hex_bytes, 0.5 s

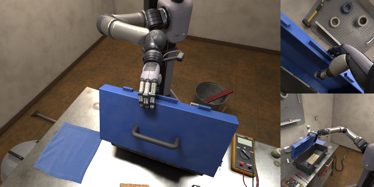R 28 382 303, 1 84 -54, -29 -52 -81, 68, tips 13 -1 104, 17 79 106, 3 80 105, -11 80 103. Camera 693, -2 75 66, 100 3 0

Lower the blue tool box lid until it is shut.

80B42783858249E7F228C800800800800800800800800800800800800
